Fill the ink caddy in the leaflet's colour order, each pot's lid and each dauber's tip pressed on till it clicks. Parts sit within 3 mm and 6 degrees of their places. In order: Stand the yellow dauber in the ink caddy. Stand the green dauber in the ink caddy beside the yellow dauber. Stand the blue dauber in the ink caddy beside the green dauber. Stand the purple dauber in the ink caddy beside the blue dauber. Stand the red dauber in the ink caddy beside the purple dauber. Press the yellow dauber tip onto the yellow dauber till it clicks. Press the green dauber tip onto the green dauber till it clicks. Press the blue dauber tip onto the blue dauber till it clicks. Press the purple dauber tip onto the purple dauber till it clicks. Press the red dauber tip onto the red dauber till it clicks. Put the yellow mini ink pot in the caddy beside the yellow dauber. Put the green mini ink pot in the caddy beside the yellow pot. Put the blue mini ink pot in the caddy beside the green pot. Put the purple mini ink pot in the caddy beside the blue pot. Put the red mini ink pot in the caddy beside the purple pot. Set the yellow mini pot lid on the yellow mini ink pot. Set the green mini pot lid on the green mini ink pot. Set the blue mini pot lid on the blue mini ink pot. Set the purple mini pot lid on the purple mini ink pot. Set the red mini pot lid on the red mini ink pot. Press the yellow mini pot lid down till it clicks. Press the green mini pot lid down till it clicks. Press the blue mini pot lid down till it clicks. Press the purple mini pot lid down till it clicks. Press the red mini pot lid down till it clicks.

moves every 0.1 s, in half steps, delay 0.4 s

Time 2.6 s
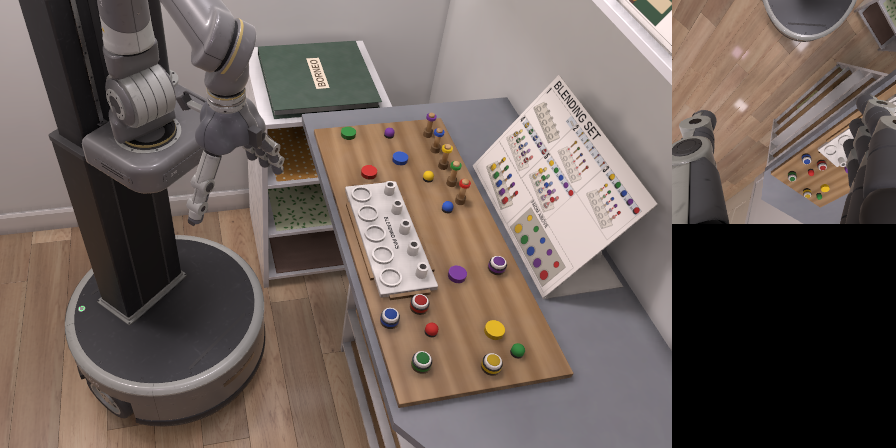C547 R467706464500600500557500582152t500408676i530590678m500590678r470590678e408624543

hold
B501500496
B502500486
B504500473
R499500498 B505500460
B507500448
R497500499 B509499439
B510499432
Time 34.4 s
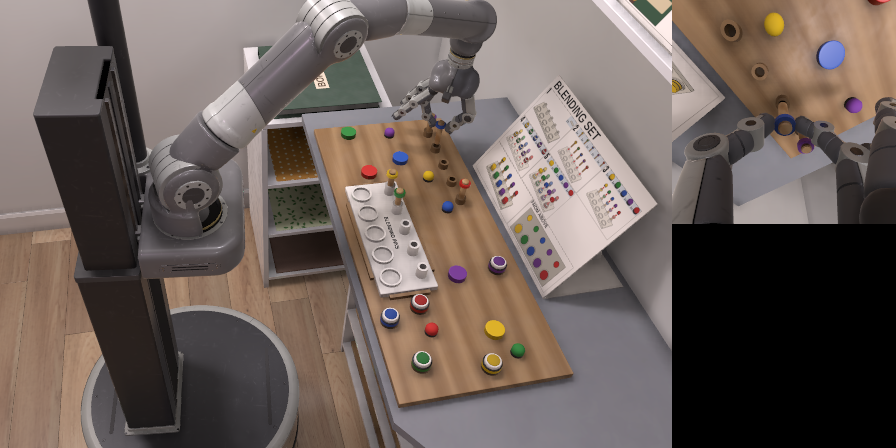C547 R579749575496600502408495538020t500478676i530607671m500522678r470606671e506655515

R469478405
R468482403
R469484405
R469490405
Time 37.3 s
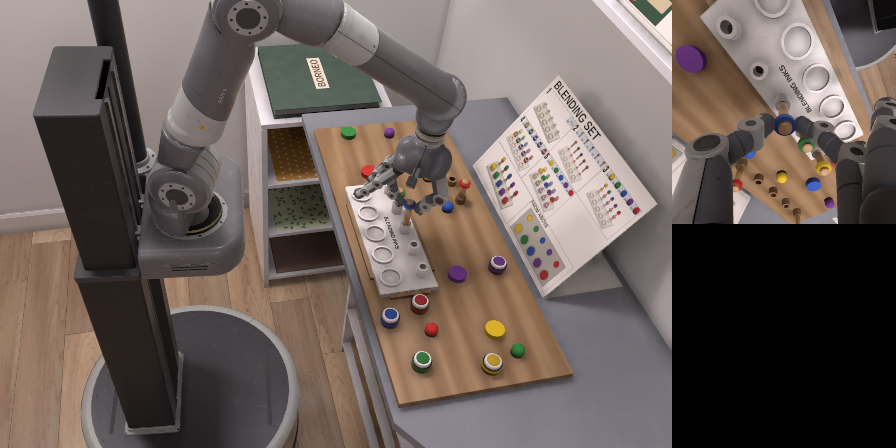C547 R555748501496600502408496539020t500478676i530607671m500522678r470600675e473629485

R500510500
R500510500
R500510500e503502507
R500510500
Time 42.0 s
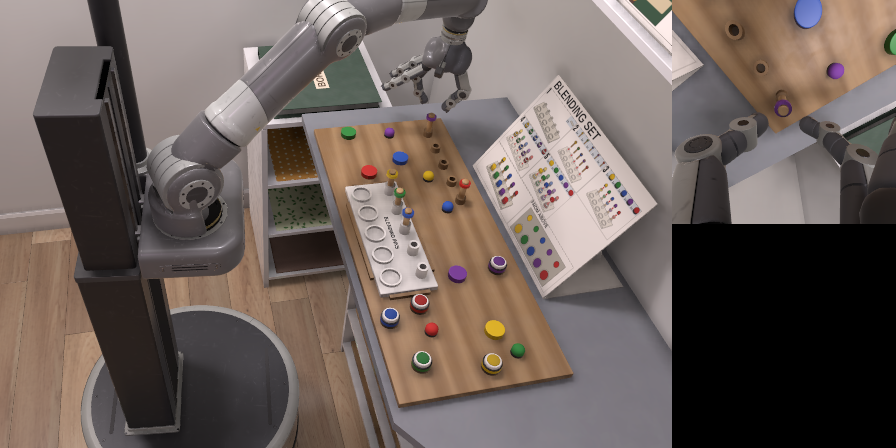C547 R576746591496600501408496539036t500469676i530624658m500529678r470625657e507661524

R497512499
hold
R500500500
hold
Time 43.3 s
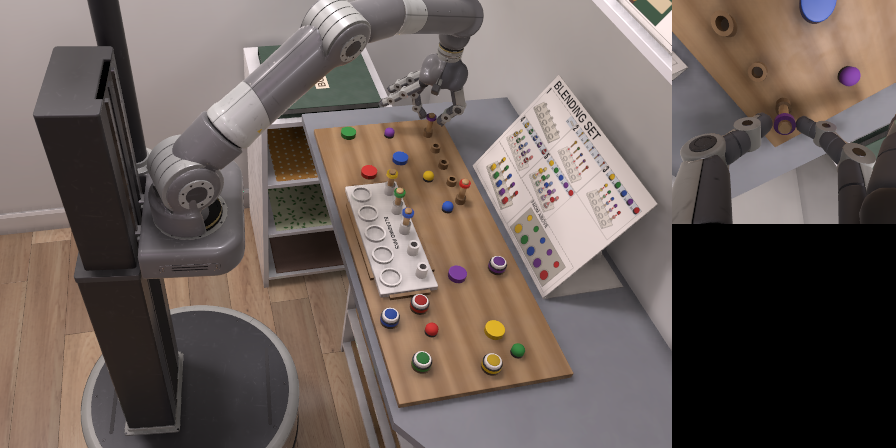C547 R576757591496600502408496538025t500475676i530623659m500524678r470625657e509663524

Rt500512496i500493506m500483494
Ri500491507r500492506
Ri500491507m500484494r500492506
R500498500t500511496i500492506r500492506
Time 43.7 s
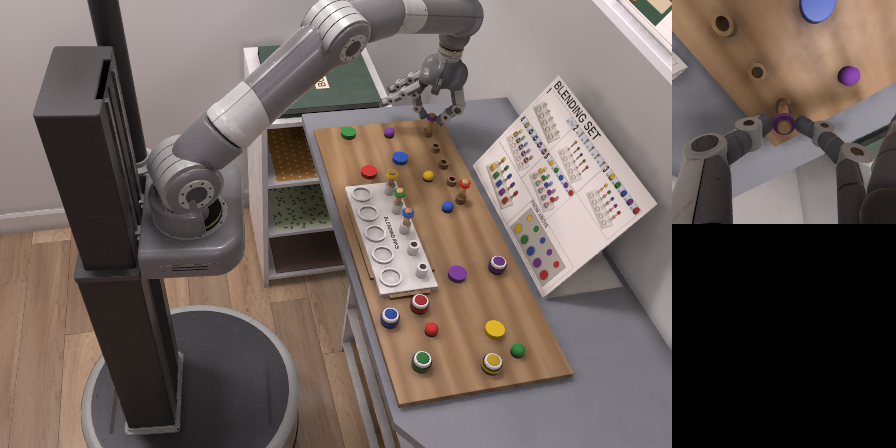C547 R576757591496600502408496538023t500476676i530622659m500522678r470624657e509663524

R500488500i500493505r500492505
R500476500i500496503r500492505
R499460498r500492505
R498446494r500492505
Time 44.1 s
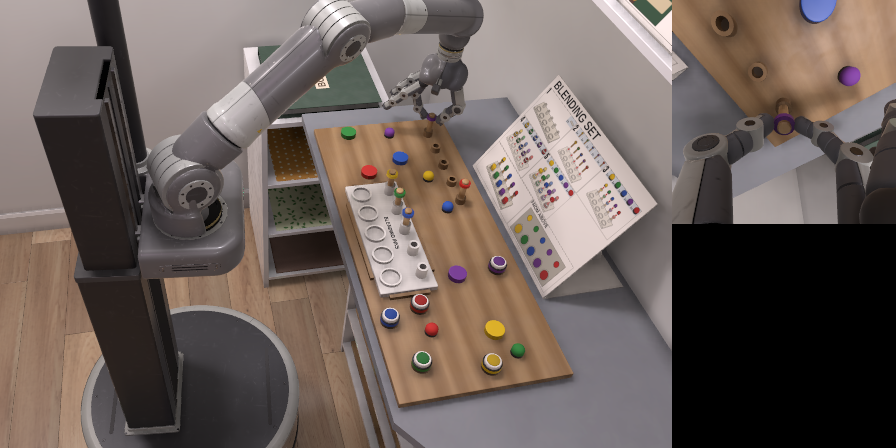C547 R576757591496600502408496538020t500477675i530613667m500521677r470614665e509663524

R494434474r500492505
R490430448
R489442425e465444456
R486460411
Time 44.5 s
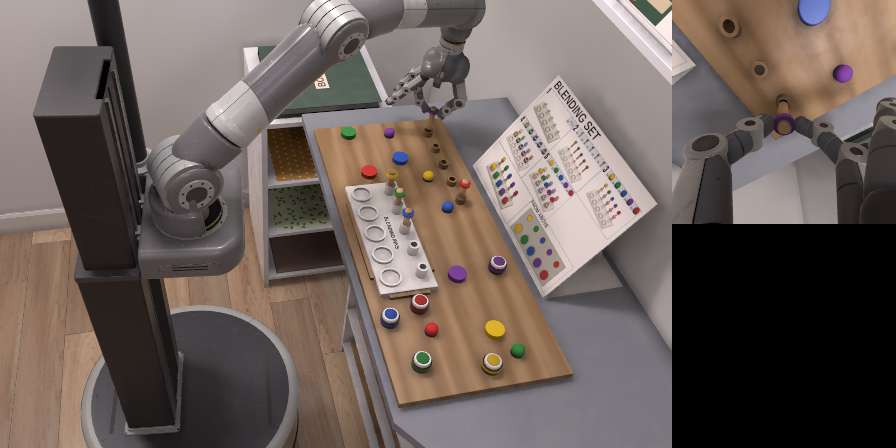C547 R576751591496600502408496538020t500477675i530609670m500521677r470605671e508662524

R484474405
R483478403
R482482402
R482486402
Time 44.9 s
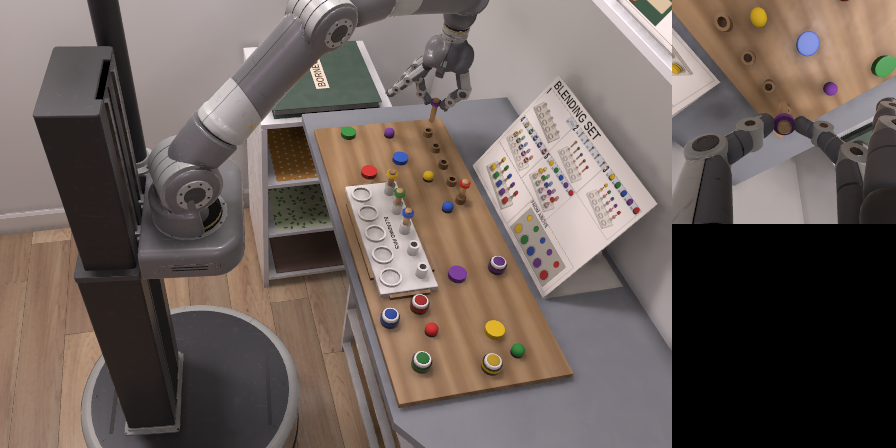C547 R574737579497600502408496538020t500477675i530608670m500521677r470599675e502652517

R485490403
R484494401
R484496401
R482496402
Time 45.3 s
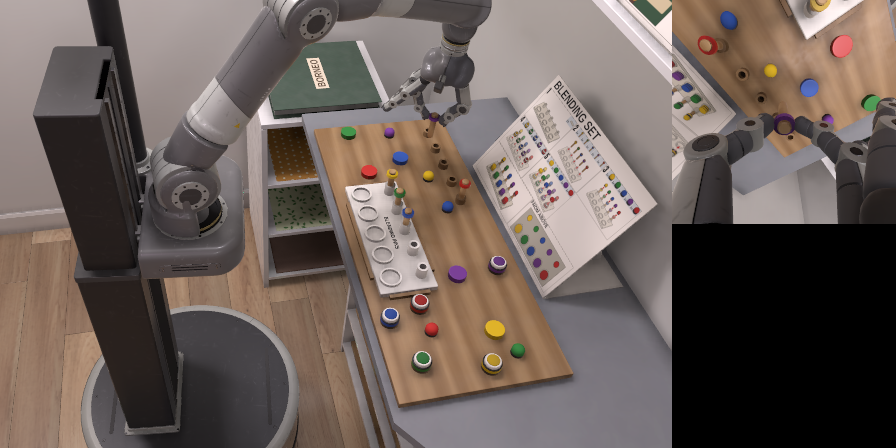C547 R570733557497600503408496538020t500477675i530608670m500521677r470598675e493641504

R483498403
R482502402
R484506401
R484508401498502501500
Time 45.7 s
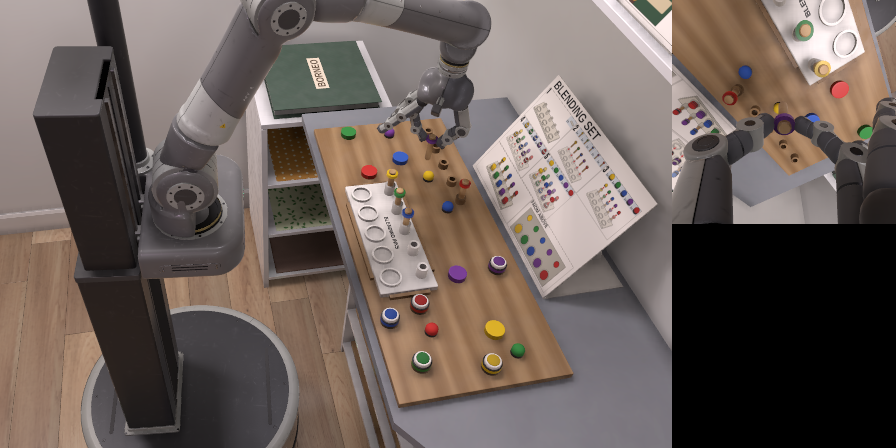C547 R566732535497600503408496538020t500477675i530608670m500521677r470598675e484634495

R485512403
R485514407
R487518423
R490518442e496498480
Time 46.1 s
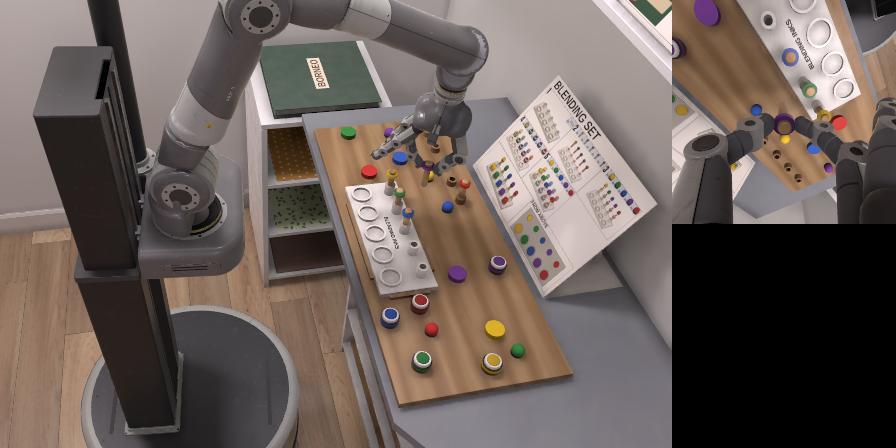C547 R563732513496600502408496538020t500477675i530608670m500521677r470598675e476630488

R492518452e499500470
R494524457e503502471
R496532467
R498530484
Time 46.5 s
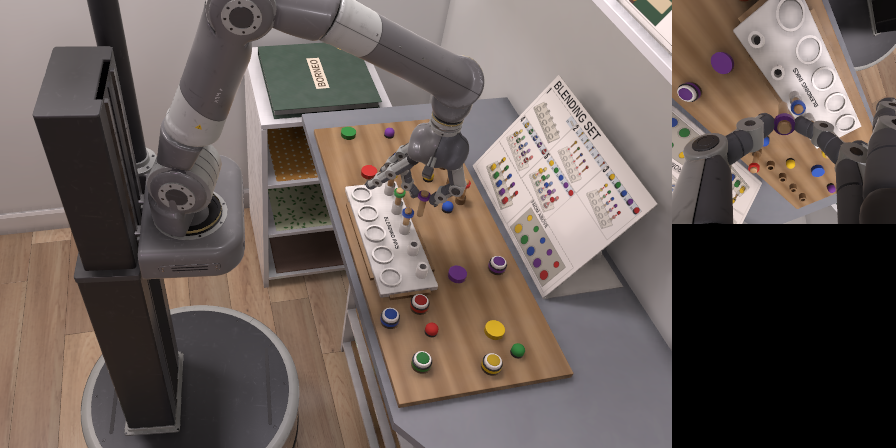C547 R560736495496600502408496539020t500477675i530608670m500521677r470598675e472629484

R498520494
R499508498
hold
hold
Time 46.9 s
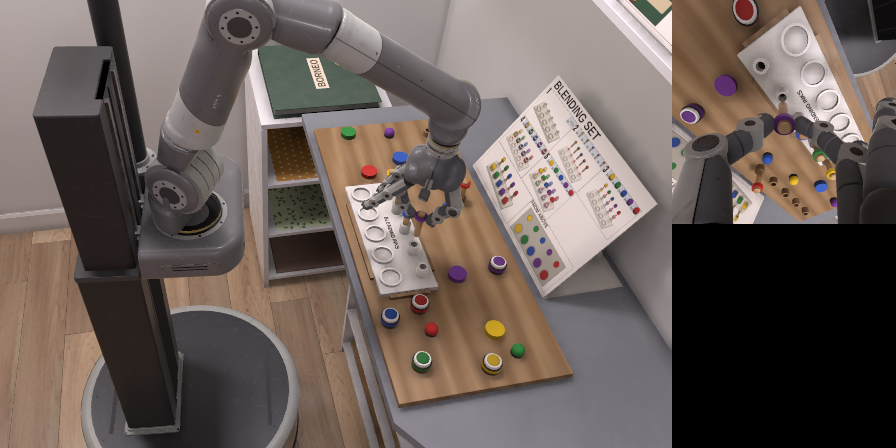C547 R558742487496600502408496539020t500477675i530608670m500521677r470598675e472629479

hold
R500504500
R501508502
R501510502
R500510500
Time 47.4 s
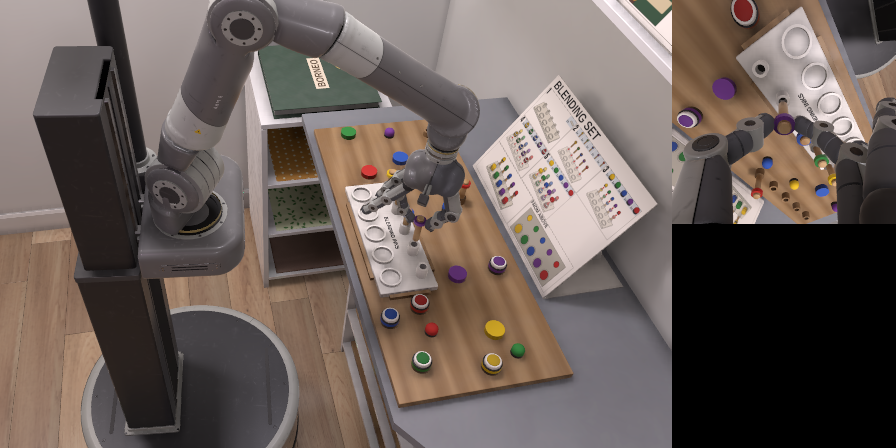C547 R558744486496600502408496539020t500477675i530608670m500521677r470598675e473629478

R498510501
R498510501
R500510500
R502512499
